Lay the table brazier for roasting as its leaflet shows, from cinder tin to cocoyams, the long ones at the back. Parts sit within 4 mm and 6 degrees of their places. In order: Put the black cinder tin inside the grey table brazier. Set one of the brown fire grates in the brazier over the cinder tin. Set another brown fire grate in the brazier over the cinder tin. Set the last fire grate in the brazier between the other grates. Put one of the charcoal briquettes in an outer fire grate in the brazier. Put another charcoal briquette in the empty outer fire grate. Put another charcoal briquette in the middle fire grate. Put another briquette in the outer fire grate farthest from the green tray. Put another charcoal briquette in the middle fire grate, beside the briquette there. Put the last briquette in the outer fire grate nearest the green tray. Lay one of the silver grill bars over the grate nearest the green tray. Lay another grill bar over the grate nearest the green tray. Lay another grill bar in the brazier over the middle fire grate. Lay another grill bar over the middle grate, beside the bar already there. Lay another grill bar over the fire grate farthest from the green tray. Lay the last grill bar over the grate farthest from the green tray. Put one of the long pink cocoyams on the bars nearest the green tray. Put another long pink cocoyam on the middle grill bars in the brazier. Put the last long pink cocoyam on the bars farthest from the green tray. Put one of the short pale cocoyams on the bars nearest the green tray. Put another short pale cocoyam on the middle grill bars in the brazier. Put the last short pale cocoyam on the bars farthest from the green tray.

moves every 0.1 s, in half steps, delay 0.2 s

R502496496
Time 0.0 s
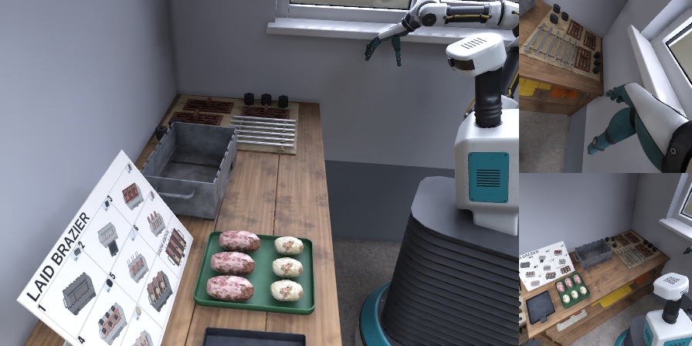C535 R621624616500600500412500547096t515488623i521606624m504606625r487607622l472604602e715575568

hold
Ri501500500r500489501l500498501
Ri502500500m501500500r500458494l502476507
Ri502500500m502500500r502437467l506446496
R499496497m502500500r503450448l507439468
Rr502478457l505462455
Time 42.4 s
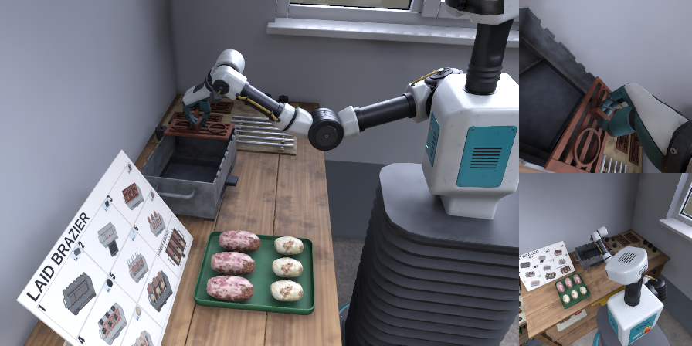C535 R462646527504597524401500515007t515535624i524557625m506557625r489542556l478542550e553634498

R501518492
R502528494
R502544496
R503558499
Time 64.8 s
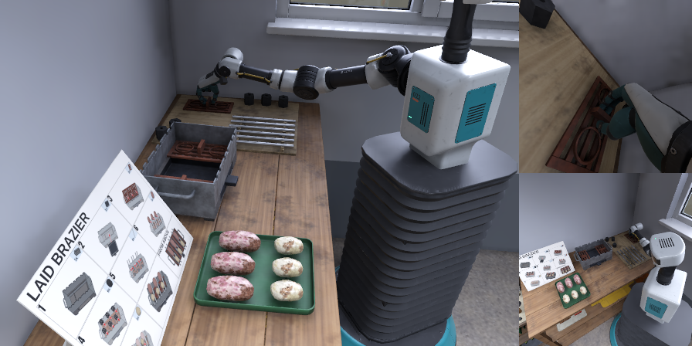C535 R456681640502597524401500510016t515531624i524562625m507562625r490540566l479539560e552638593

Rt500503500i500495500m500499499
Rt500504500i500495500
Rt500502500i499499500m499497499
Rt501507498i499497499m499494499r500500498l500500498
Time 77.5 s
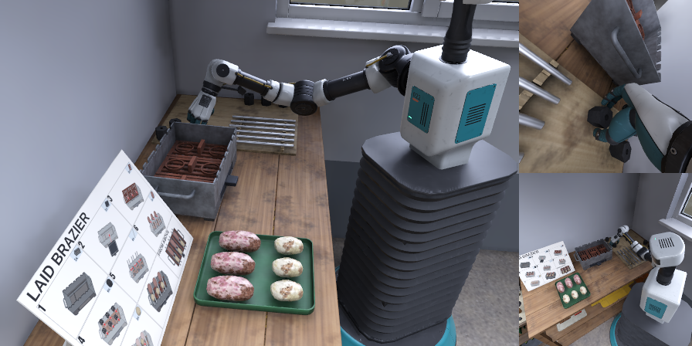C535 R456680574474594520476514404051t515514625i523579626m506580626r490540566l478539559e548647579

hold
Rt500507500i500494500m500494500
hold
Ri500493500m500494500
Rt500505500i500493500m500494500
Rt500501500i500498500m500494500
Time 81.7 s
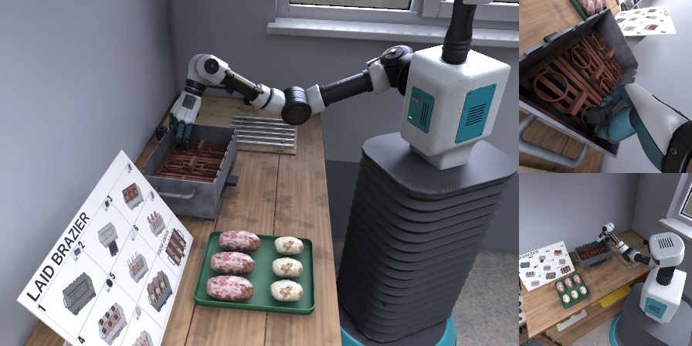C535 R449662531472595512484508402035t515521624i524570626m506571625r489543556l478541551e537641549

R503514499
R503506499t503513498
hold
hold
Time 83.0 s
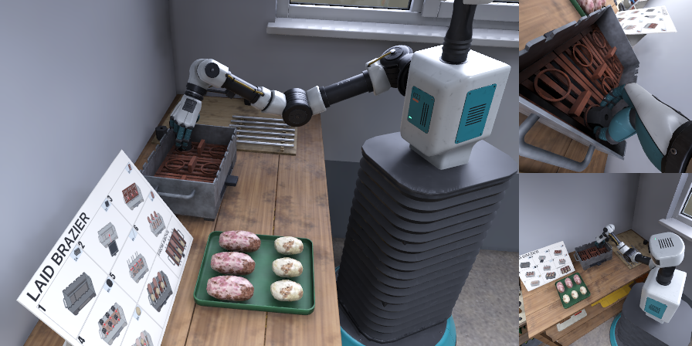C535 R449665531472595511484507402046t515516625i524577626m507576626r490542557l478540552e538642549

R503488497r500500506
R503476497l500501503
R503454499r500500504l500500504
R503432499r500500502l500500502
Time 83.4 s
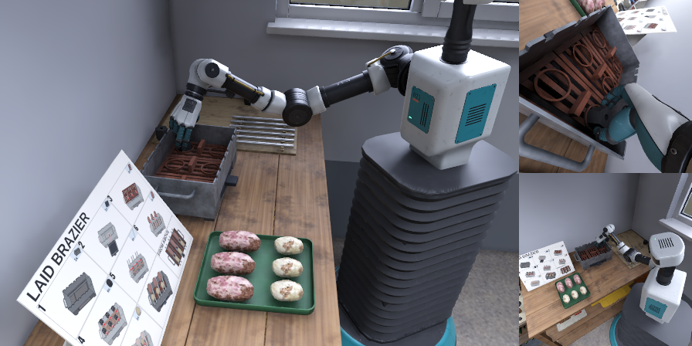C535 R449664530472595511484507402045t515516625i524577626m507576625r490540563l478539556e538642549

R501424507500504500500l501500501
R497430516497510501500l501500501
R491450535493520501500
R487466551490530502500
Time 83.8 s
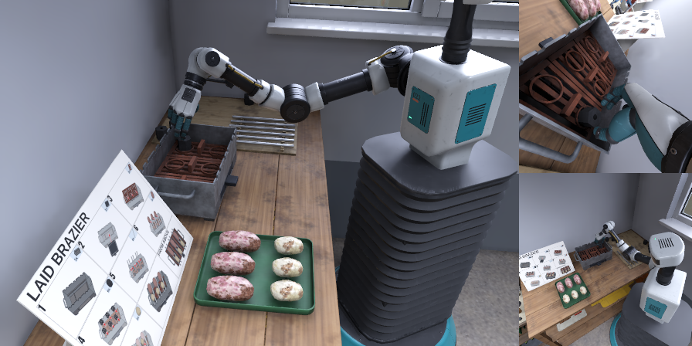C535 R449653531472595511482506402045t516517625i524577626m507576625r490540566l479539559e535636549

R484478563490538502500
R484486563489540504500
R483490560488540503500
R484492556488538503500
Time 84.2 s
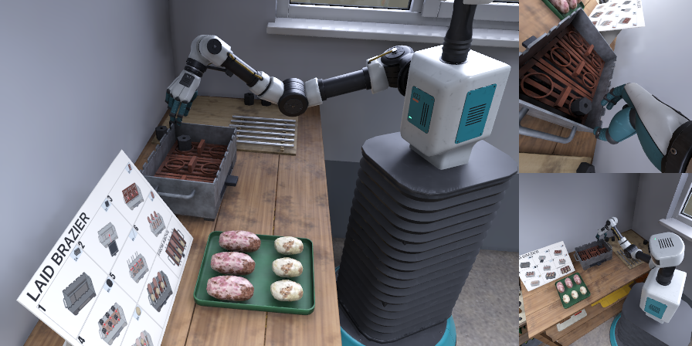C535 R446647541473596511463500407045t515517625i524577626m507576625r490540566l479539560e536636556

R485494555488538503500
R487498551488538503500
R487500549487540505500
R490502544487538505500
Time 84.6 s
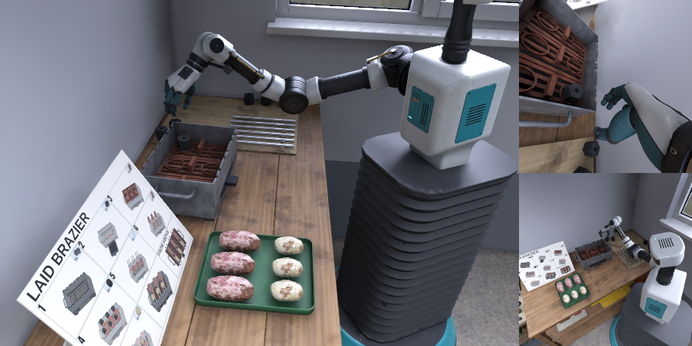C535 R442647552474596510441492420045t515517625i524577626m507576625r490540566l479539560e538638563

R491506540487538505500
R490510537487538505500
R491516535488540503500
R491520535488538503500
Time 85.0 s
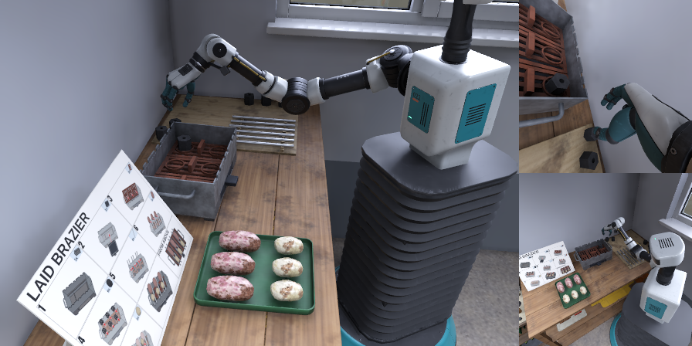C535 R440648560473596508423484438045t515517625i524577626m507576625r490540566l479539560e541641568

R492524538488538503500
R491526542487538505500
R490528544488540503500
R490532544489538504500
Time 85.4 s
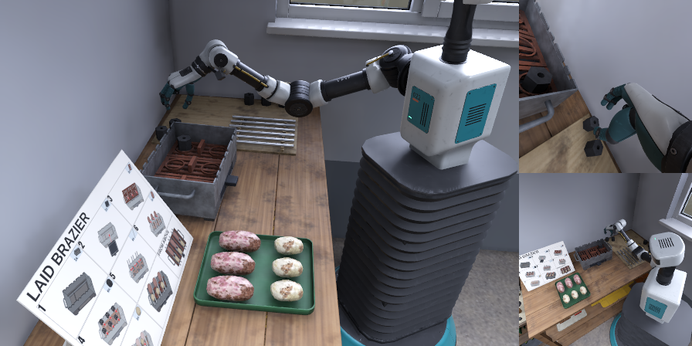C535 R437653568473596506410478461045t516517625i524577626m507576625r490540566l479539560e544645571

R489534545489538504500
R488538547488538502500
R487538551488540502500
R487544551488540502500
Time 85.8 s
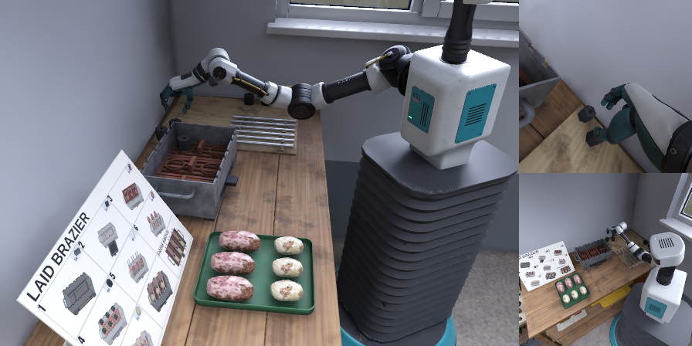C535 R435660576472596506404473487045t516517625i524577626m507576625r490540566l479539560e546648572

R489544545492534503500
R491542535493526501500
R495530522497516503500
R500514511497510501500
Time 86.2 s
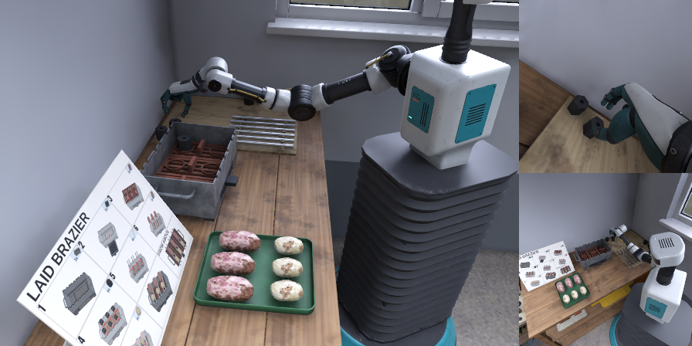C535 R432669586473596505405473512045t515517625i524577626m507576625r490540566l479539560e545648570

hold
hold
hold
hold
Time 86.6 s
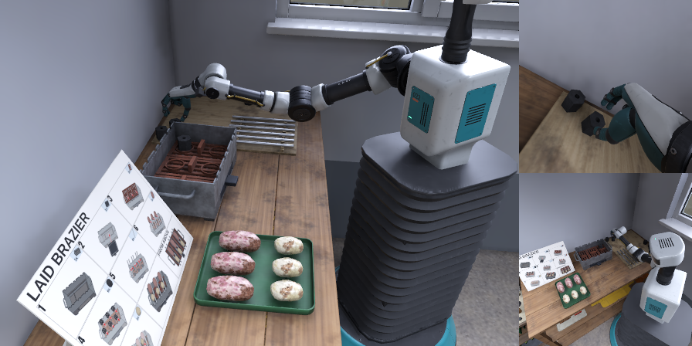C535 R431672588473596505406473519045t515517625i524577626m507576625r490540566l479539560e545648570

hold
R503514499t499498500i500502500m500503500
R503532497502500501500
R503542497
R503532497
R503516499
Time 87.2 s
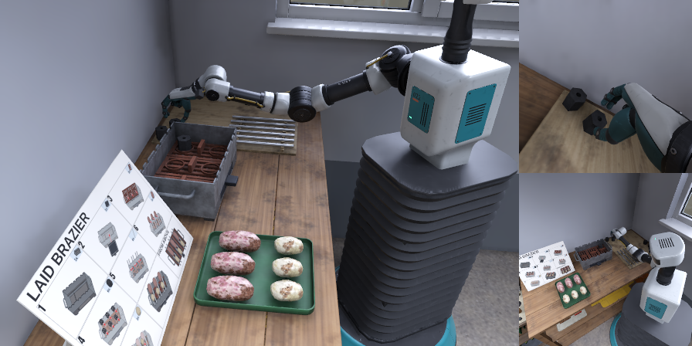C535 R431677588473596506406473519049t515515625i524579626m507579625r490540566l479539560e546650569

R504504500
hold
hold
Rt500506500i500495500m500495500
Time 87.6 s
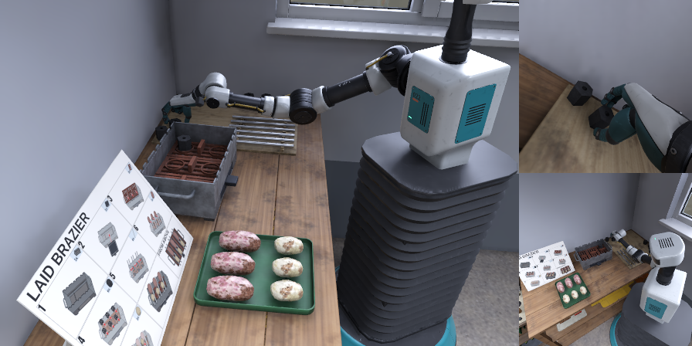C535 R431680588473596506406472519049t515515625i524579626m507579625r490540566l479539560e546650568

hold
Rt500506500i500494500m500495500
Rt500505500i500494500m500495500
Rt500500499i500497500m500495500
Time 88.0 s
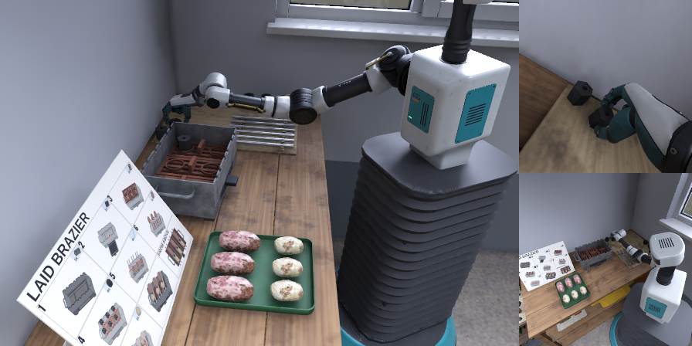C535 R431680588473596506406472519039t515520625i524574626m507574625r490540566l479539560e546650568

Rt500503499m500499499
Rt501509498i499497499m500498499r500500499l500500498
Rt501514498i499495499m500497499r500500497
R503488499m499495499l501500497
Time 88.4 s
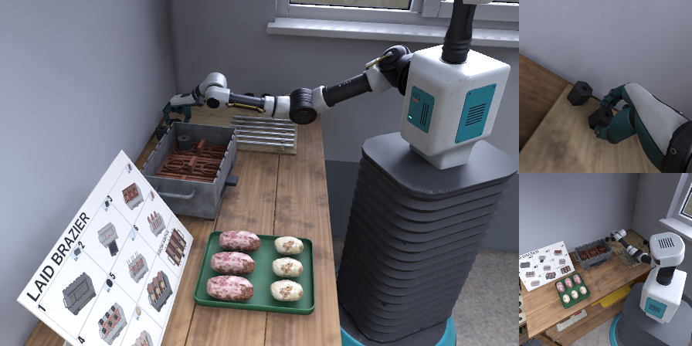C535 R431680588473596506406472519038t515520624i524572626m507573625r490540566l479539559e546650568

R503474499i499493499r500500497
R507456490500494500500t501512498r500500497l501501497
R515442476500486500500r500500497
R524430456500476500500r500500497l500500498
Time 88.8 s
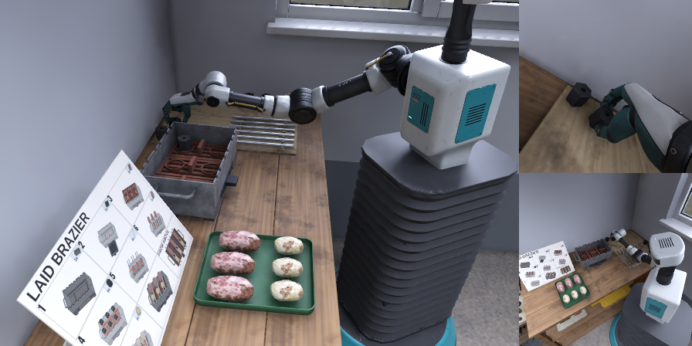C535 R431675587473596505405472517036t515521624i523572626m506573625r490540561l479540555e546650569

R532426442500468500500r500500497l500500498
R537426431500462500500
R536428426500458500500r500501498l500501498
R536430422500458500500
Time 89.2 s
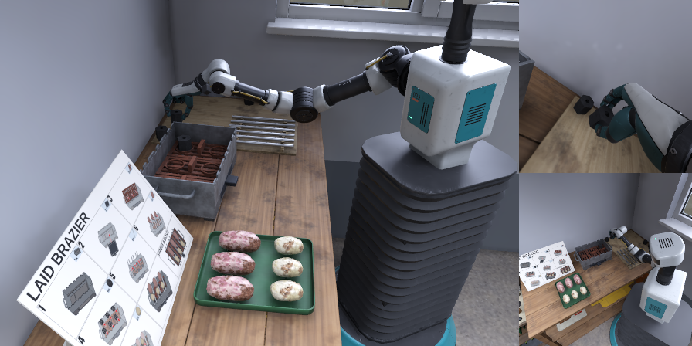C535 R437663576472596500404472497036t515521624i523572626m506573625r490540558l479540553e548651573

R536432422498458499500
R539436421498460499500r499501499l500501499
R539438421498460499500
R538440418500458500500
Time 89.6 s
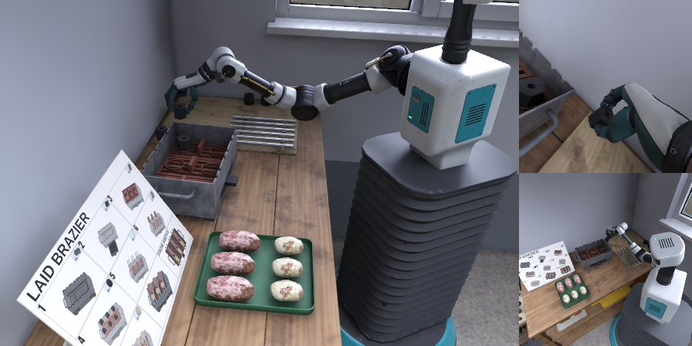C535 R443651561473596492408472471036t515521624i523572626m506573625r490541557l478541552e548649575

R537440414500458500500r500501499
R537446409500458500500
R537452405498460499500
R539462399498460499500
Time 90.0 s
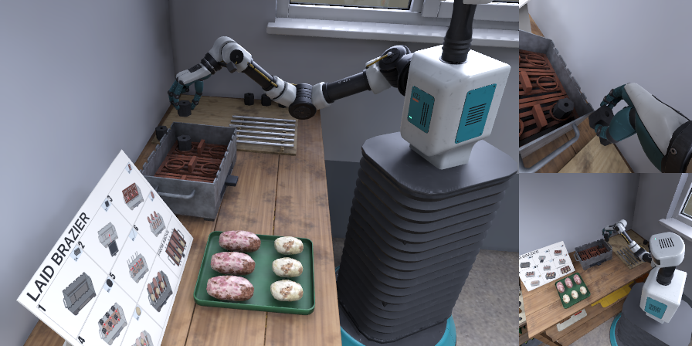C535 R450641545476596486419472448036t515521624i523572626m506573625r490542556l478542551e545647571

R539470395498460499500
R538480392500460500500
R535488393500458500500
R533492399500460500500
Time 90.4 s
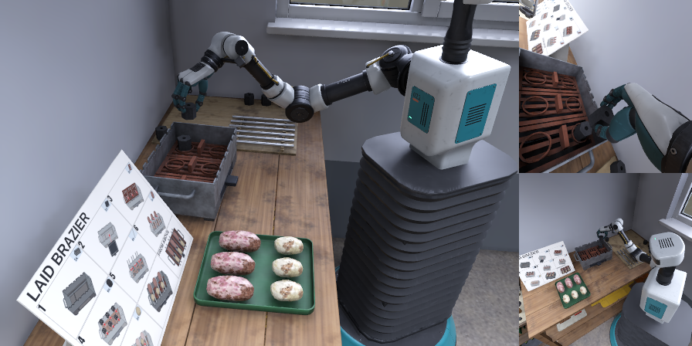C535 R456637527481596480433472431036t515521624i523572626m506573625r490542556l478542551e542646561

R532494405500460500500t500512498r500501499
R532496407500460500500
R532496407500460500500
R531496409498462499500
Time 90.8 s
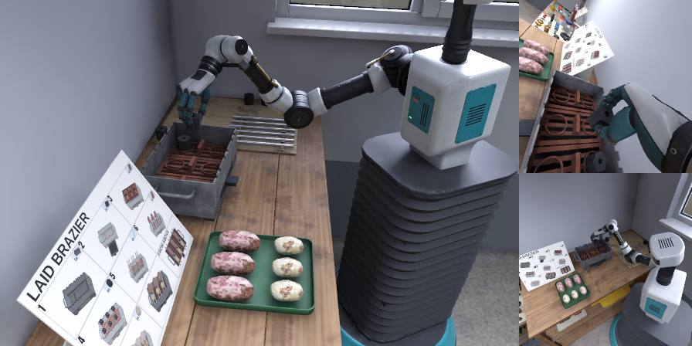C535 R462636508486596476454472415036t514521625i523572626m506573625r490543556l478542551e539645549

R528494414498466499500
R524494434500474500500
hold
R507496490
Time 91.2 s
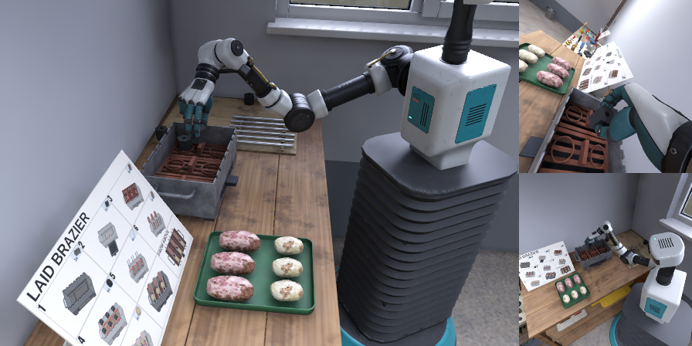C535 R467636492492596473474472407036t514521625i523572626m506573625r490543556l478542551e538642538

hold
hold
B500501499
B503509490
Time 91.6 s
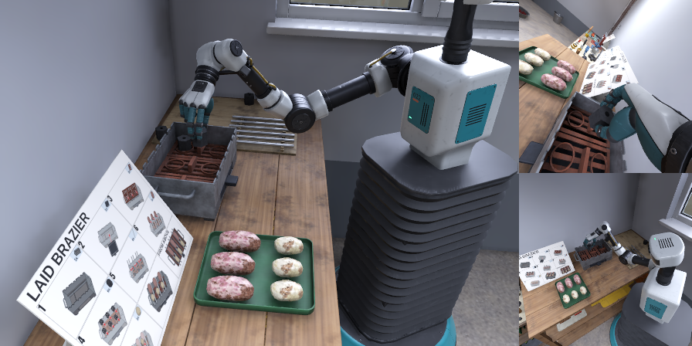C535 R467636491493596473476473407036t514521625i523572626m506573625r490543556l478542551e538641537

B508522473
B515537455
B519547443
B521552438
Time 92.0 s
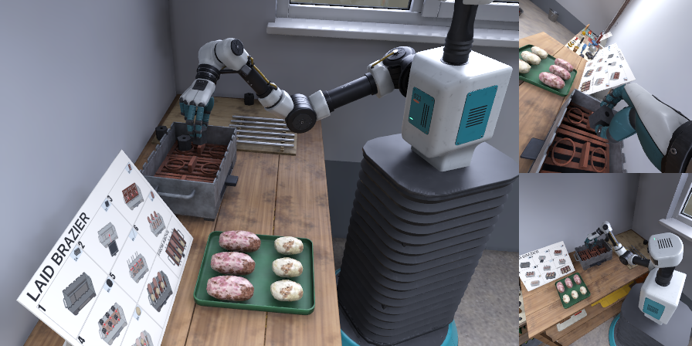C535 R467636496491596474469472409036t514521625i523572626m506573625r490543556l478542551e541641535

B521551439
B517542449
B511528465
B505512484
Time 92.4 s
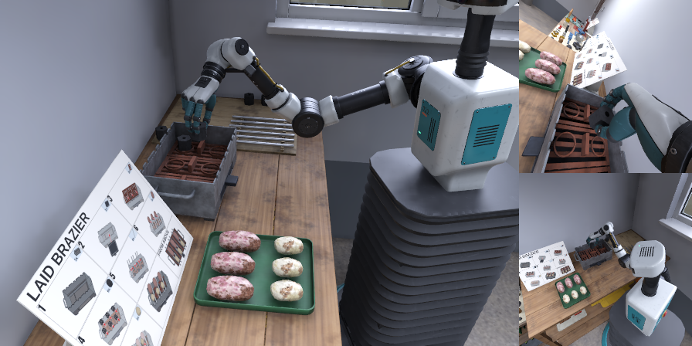C535 R466636501486596477454473416036t514521625i523572626m506573625r490543556l478542551e546641529

hold
hold
hold
hold
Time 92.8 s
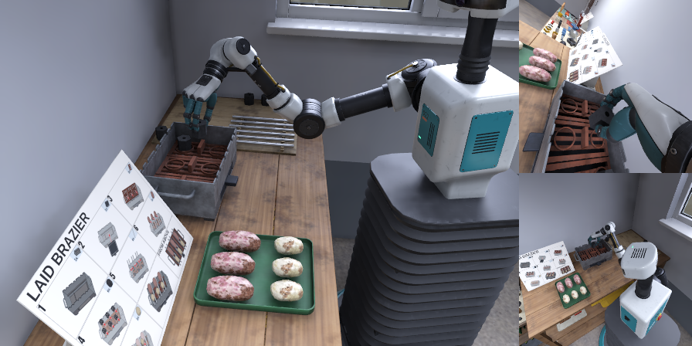C535 R466636504486596476452472417036t514521625i523572626m506573625r490543556l478542551e546642529

hold
hold
hold
hold
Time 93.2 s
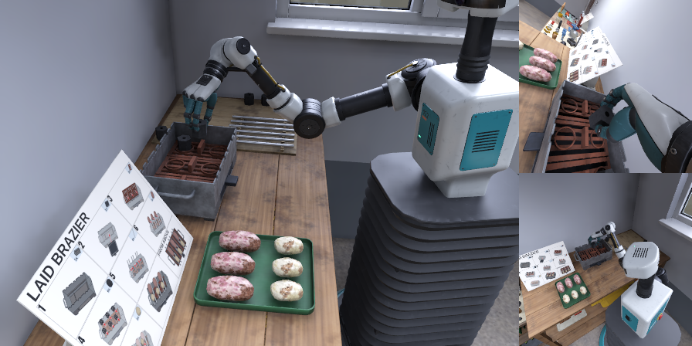C535 R466636503486596476452473417036t514521625i523572626m506573625r490543556l478542551e546641529

hold
hold
hold
R505500485500492500500
R505506469500484500500
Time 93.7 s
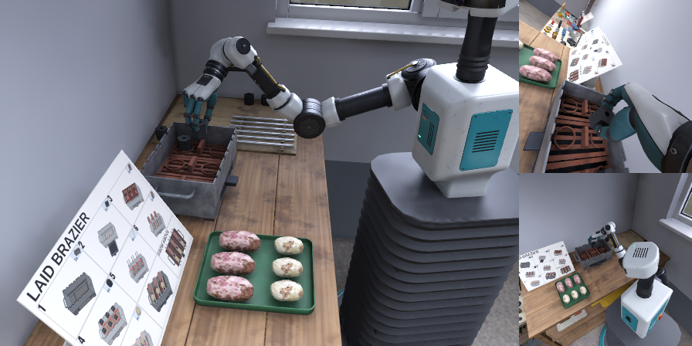C535 R466636503486596476452472417036t514521625i523572626m506573625r490543556l478542551e546641529

R508514442500474500500
R510522422500468500500
R511528409500464500500
R511532409500464500500
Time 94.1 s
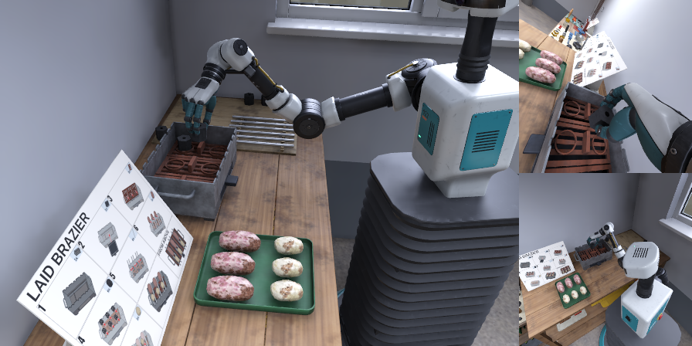C535 R467639494490596474465473411036t514521625i523572626m506573625r490543556l478542551e545640523

R510540422500468500500
R508548440500476500500
R506558466
R505564485
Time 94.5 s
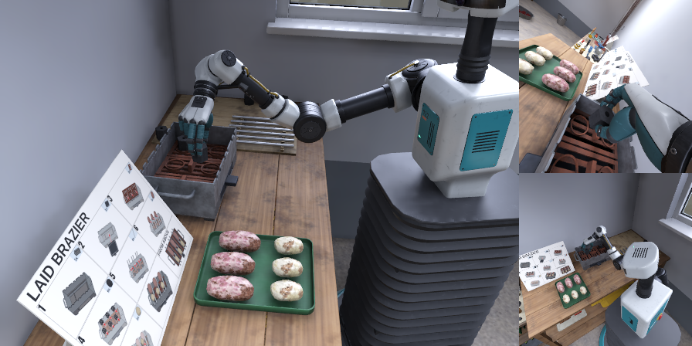C535 R468646480495596473483473405036t514521625i523572626m506573625r490543556l478542551e544638514

R503562499500500500500
R502550501
R503530499
hold
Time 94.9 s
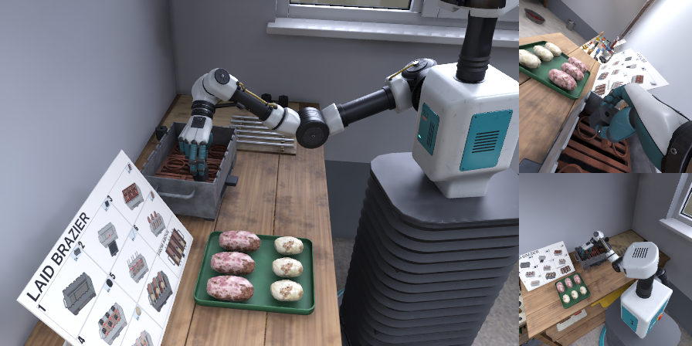C535 R468659477496596473486472405036t514521625i523572626m506573625r490543556l478542551e546642513

hold
hold
R503496499
hold
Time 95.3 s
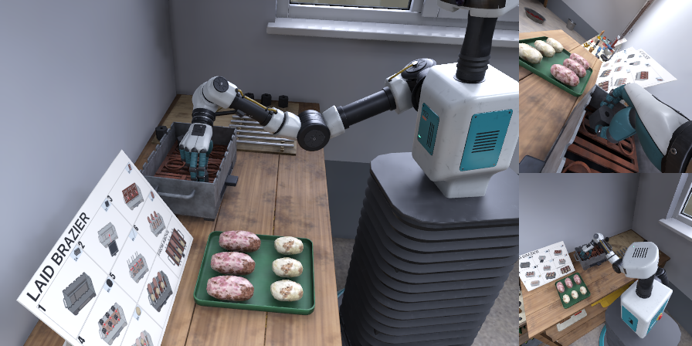C535 R469661477496596473486472405036t514521625i523572626m506573625r490543556l478542551e547643513

hold
R503502497503502499500
R503508497504502500500
R504516495504502500500
R503520497
R503516497
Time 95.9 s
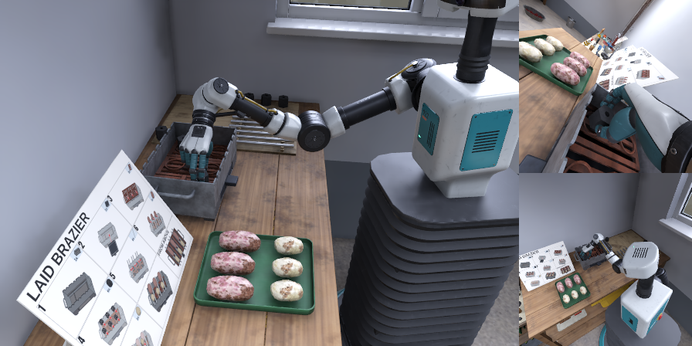C535 R469663477496597475485474405036t514521625i523572626m506573625r490543556l478542551e547644512

R503508499
hold
hold
hold
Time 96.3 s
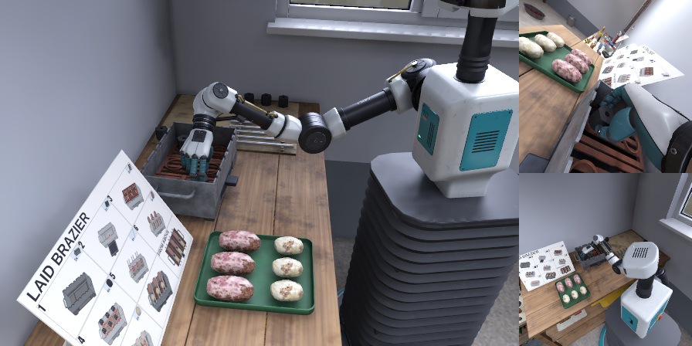C535 R469665477496597475485475404036t514521625i523572626m506573625r490543556l478542551e548645512

hold
R503498499t502512498
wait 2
Rt501506499i500497499m500497499
Rt499500500i500499500m500499500
Rt500498500i500502500m500502500
Rt500496500i500504500m500504500
Rt500496500i500504500m500505500
Ri500503500m500502500r500499501l500500501
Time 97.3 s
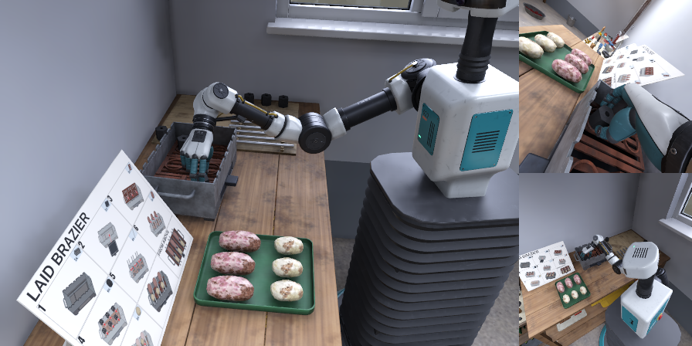C535 R469666477496597475485475404041t514519625i524574626m506575625r490543556l478542551e548645512

Rt501499500r500498504l501498503
Rl501498505
R503490499r500499506l500499503
R503476499r500499505l500500502
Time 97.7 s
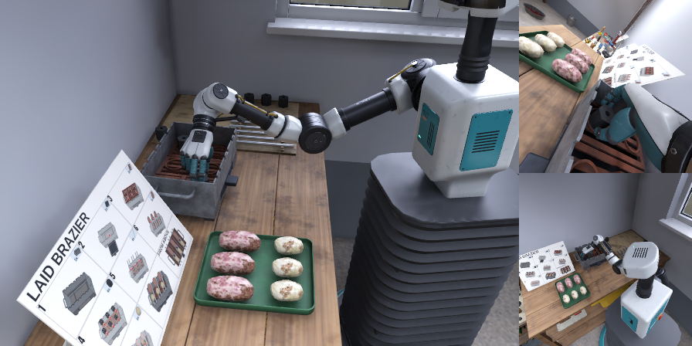C535 R469666477496597475485475404046t514517625i524577626m506577625r490541559l479540554e548645512

R503454499r500499504l500500502
R503432497r500500502
R504424506500502500500r500500502l500500502
R503428519500508500500l500500502
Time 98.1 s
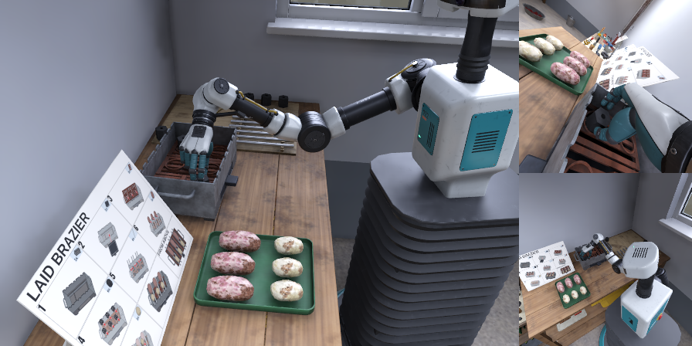C535 R469657477496597475485475405046t515517625i524577626m506577625r490540564l478540557e546643512

R504444545500518500500
R506458572500530500500r500500501
R510470594500538500500i500499500
R511476601500540500500l501499501
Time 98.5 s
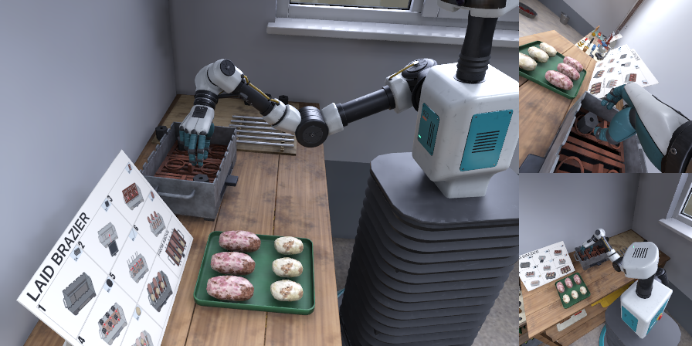C535 R469648485493597475475475407046t515517625i524577626m506577625r490540566l478540559e546642517

R510478602500542500500
R508480602500542500500
R508482602500542500500
R508482602500542500500
